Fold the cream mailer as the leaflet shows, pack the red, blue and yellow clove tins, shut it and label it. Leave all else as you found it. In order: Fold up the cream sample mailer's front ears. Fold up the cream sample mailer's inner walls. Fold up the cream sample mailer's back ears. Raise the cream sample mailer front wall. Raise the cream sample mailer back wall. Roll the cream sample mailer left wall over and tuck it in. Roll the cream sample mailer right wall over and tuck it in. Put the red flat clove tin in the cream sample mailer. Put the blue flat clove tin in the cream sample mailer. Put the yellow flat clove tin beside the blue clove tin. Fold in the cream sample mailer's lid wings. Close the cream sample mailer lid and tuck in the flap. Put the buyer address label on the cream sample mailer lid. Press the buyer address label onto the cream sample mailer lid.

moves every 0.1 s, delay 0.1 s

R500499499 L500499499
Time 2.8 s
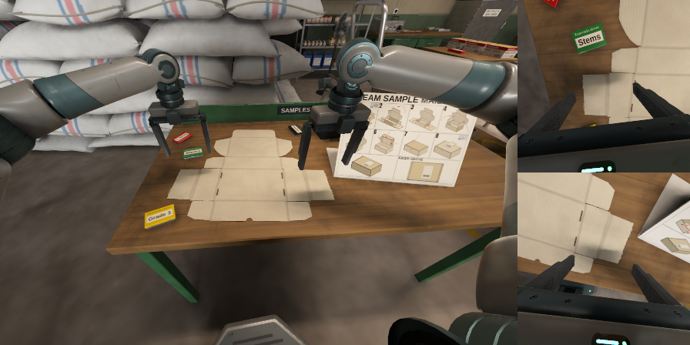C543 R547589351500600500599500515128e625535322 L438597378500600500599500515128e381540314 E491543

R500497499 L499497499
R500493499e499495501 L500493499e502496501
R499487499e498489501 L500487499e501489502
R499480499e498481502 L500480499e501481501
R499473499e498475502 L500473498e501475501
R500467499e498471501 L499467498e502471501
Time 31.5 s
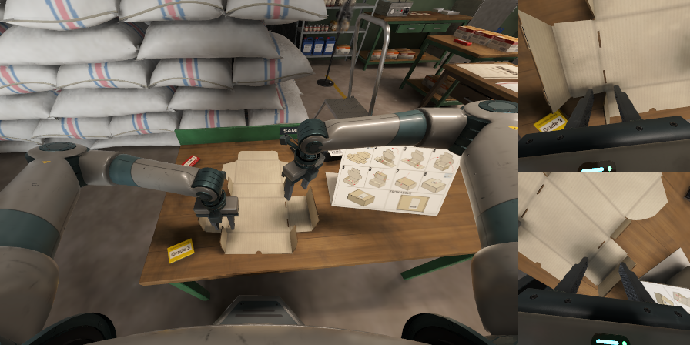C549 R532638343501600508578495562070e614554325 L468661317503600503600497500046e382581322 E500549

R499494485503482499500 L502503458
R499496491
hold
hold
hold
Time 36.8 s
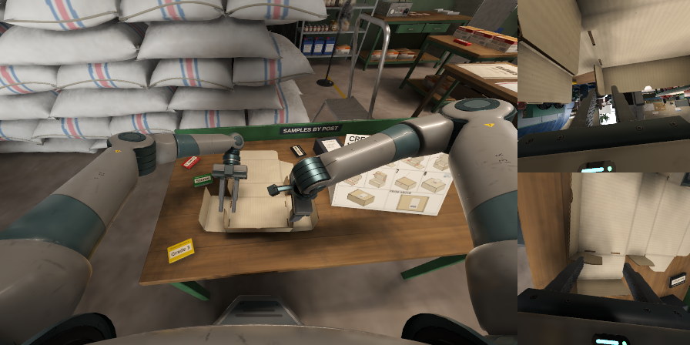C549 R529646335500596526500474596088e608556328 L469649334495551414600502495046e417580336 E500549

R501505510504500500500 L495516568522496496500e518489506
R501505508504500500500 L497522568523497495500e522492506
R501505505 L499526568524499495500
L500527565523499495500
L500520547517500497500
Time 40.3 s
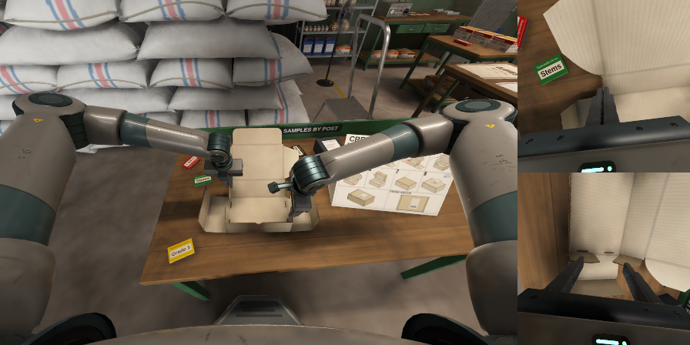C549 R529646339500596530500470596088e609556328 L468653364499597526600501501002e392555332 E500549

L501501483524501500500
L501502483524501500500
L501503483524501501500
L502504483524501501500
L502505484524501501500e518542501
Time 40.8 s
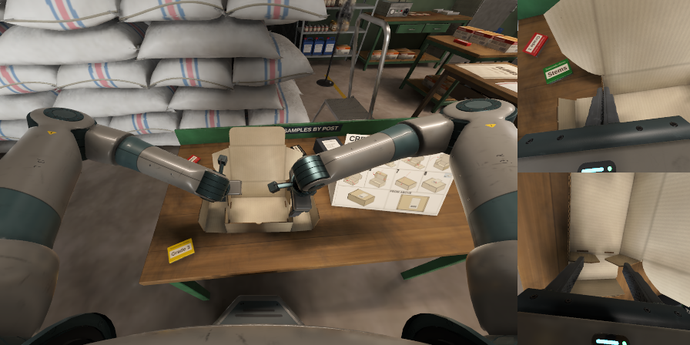C549 R529646340500595530500470595087e609556328 L468652358499579561600500501002e393567331 E500549

R500504500 L502507484523501501500
R500505500500500500500 L502507485522501500500e516548494
R500508502494500500500 L501506489516501500500e509538493
R500512503486500500500 L501505493e503523494
R500514504479501500500
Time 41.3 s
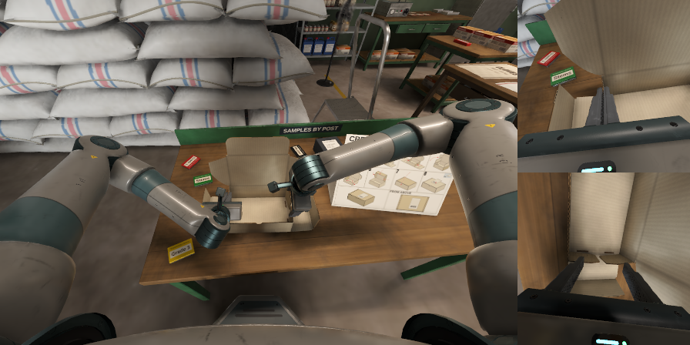C549 R529647340500597526499474597088e609556328 L468654352500555583600500501002e399584330 E500549

R500515503477501500500
R500513503483501500500
R500509502490500501500 L501503498498501501524
hold
R500507500
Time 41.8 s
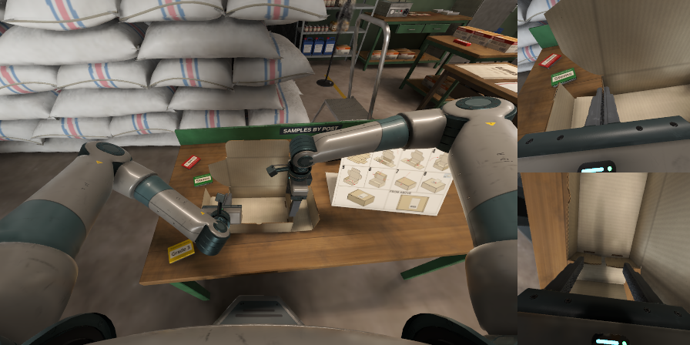C549 R529650341500600500500500600088e608555329 L469654352500555583600500500026e399584330 E500549

hold
L499498501498500500504
L499489500492500500500
L499478498485500500500
L497471496479500499500
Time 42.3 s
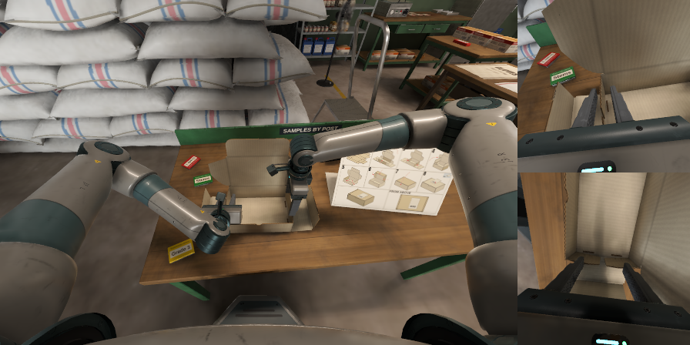C549 R529650341500600501500499600088e609556329 L469653352500559581600500500030e396580330 E500549

L494470493477501497500e469446497
L490474489476502495500
L486478486476504494530
L483482484476504493500
L481485483477505491500
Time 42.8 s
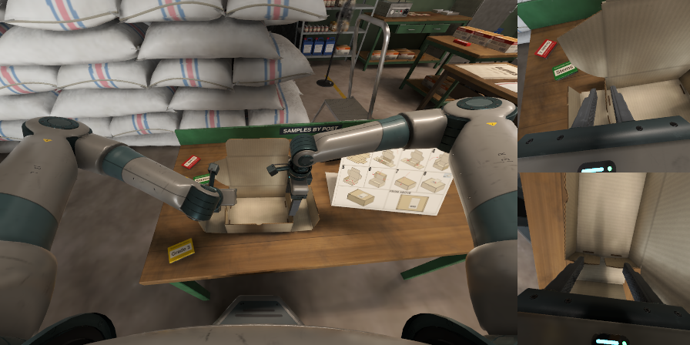C549 R529650341500600502500498600088e608555329 L466643349504579561600497499044e385564328 E500549

L480487482477505490500e449465464
L480489482478505489500
L479493483478504489500
L479498484478504488500
L478503485479503486500
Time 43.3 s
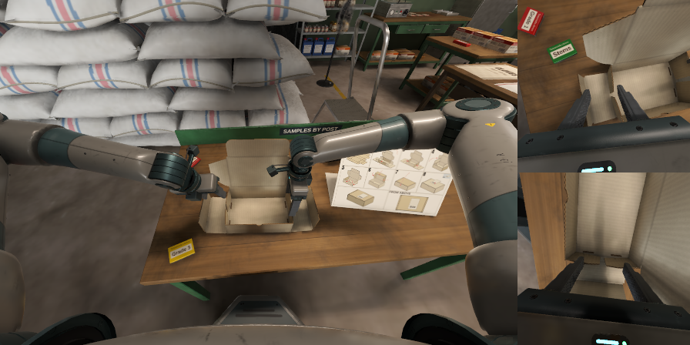C549 R529651341500600502500498600088e609556329 L458640343518593533598483495060e365551314 E500549

L478508487480503485520
L477512488481502484500
L479514490482502485500
L485510493487501488500
L492506496493501493500
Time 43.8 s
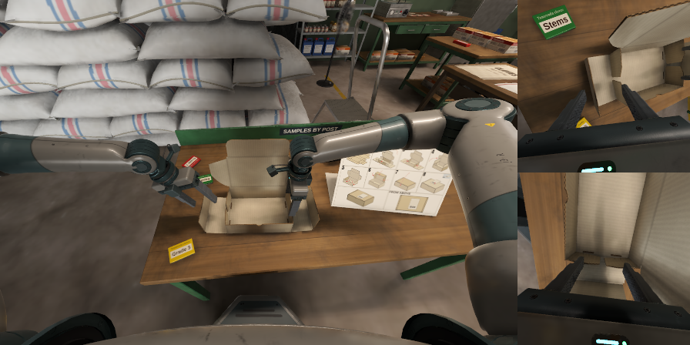C549 R529651342500600502500498600088e609556329 L448643337539592504592461499080e351552297 E500549

hold
hold
hold
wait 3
L502499500
hold
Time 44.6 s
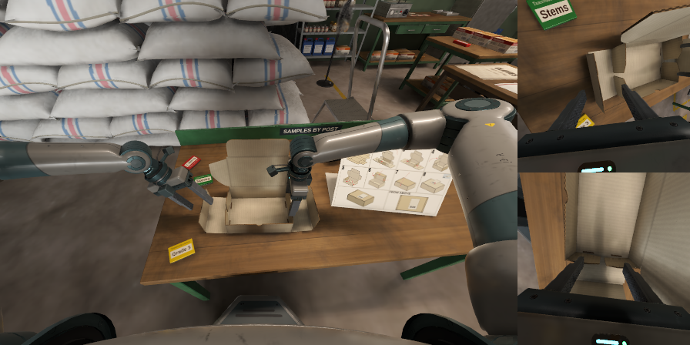C549 R529651341500600502500498600088e609556329 L447644336542591500591458500080e350553296 E500549

hold
hold
hold
L504511499
L508522497500499500500e507509510
L510533496e510513514
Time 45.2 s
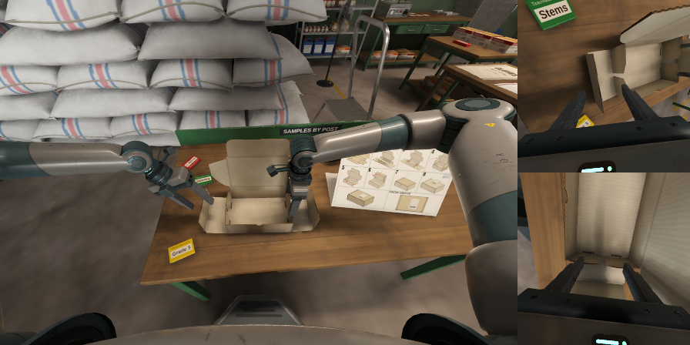C549 R529651342500600502500498600088e609556329 L447646337542591500591458500080e350553297 E500549

L511536495500498500492
L509540497
L508542498500499500485
L507536499
L508525500500500500495
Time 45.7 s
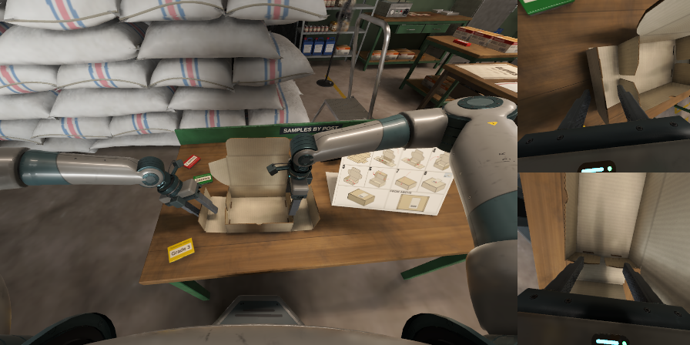C549 R529649341500600502500498600088e609555329 L451661335542591500591458502060e355560302 E500549

L512512500
L515503500
L516495500
L515488500501500498500
L516479500501500495500
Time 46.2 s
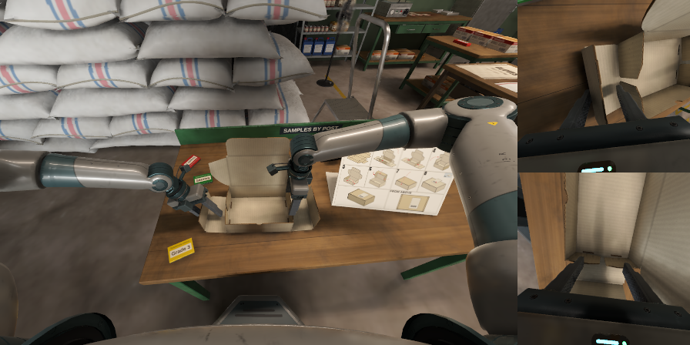C549 R529649342500600502500498600088e609555329 L455664335542591500591458502056e358563305 E500549

L519473500501500493504e498491499
L525468500500500492500
L530466501500500492525
L534466501500500492500
L534468501500500493519
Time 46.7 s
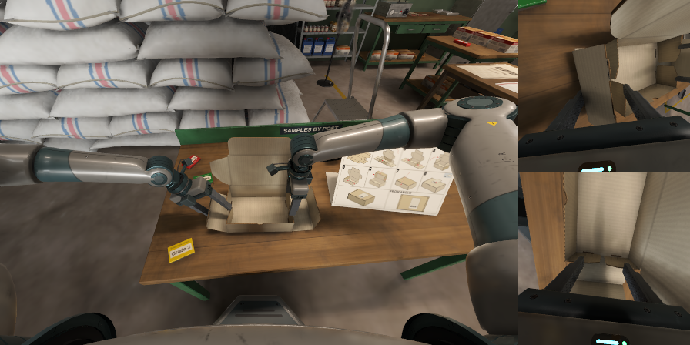C549 R529649342500600502500498600088e609555329 L463653336550587501587450502086e358560306 E500549

L532474500
L529480500
L526487500
L521492500500500499495e514497514
L511498499
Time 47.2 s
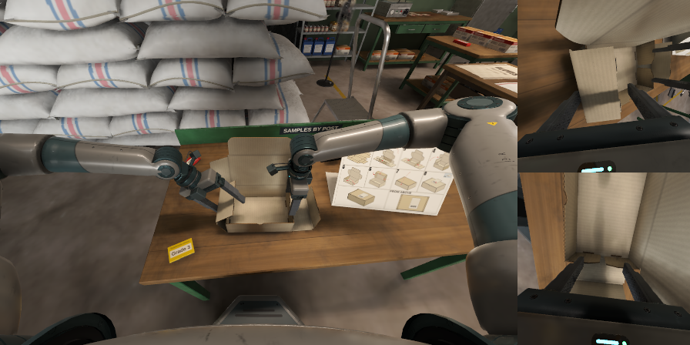C549 R529649342500600501500499600088e609555329 L475644336554584501584446502101e363558312 E500549

L500503499500500499477
L493508499500500501500
L490510499500500504482
L493511499500500508500
L497511500500500512496
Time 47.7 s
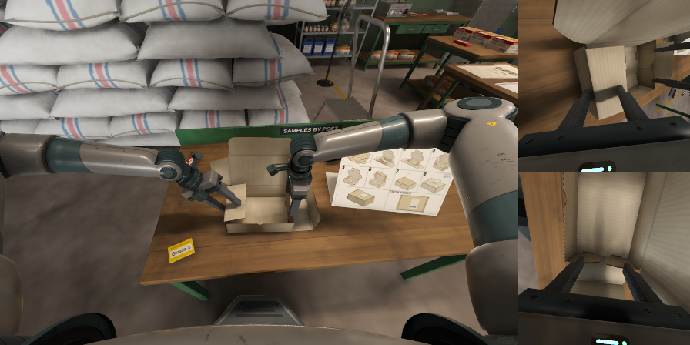C549 R529650342500600501500499600088e609556329 L474647336552585501585448502060e363558312 E500549

L501511500500501517500
L503513500499501520500
L503516500499500522500
L501520500500500522495e550492536
L499522499503499521500
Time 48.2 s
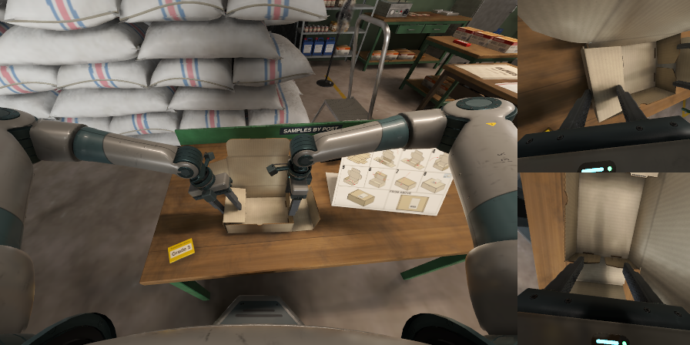C549 R529650341499600501500499600088e609556329 L474653336528596500596472502051e378555324 E500549

L498524498506499521494
L497524498510499520500
L497524498513499519494
L497523498515499514500
L498520497517499508495
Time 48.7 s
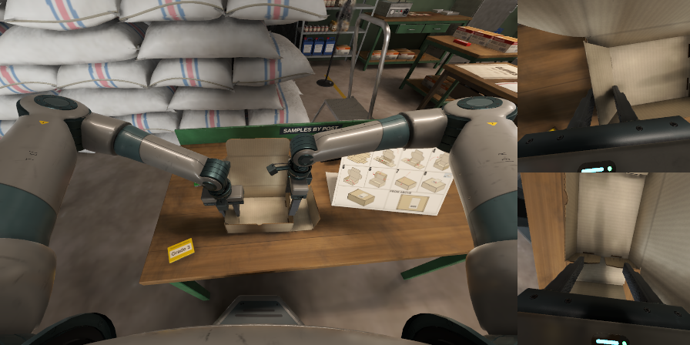C549 R529649341499600501500499600088e609555329 L472661335504599511600496501040e393556332 E500549

L497516497518499505500
L497513497518499504495e519524505
L495508497513499503497
L495505496507500501488
L493501497503500499500
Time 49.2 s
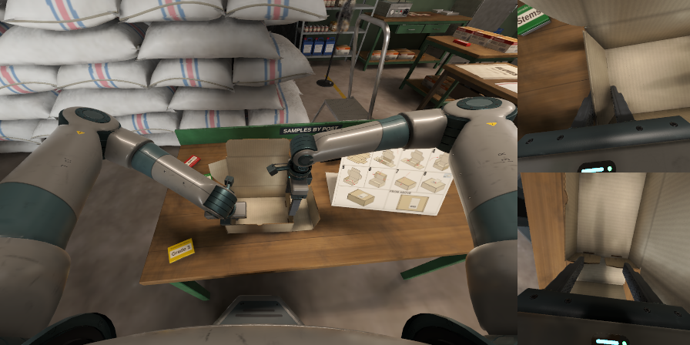C549 R529650341499600501500499600087e609556329 L472666334498594533600502503032e401564335 E500549

L491500497501501499500
L491499498
hold
L495500498499500500490
L496500498499500500479
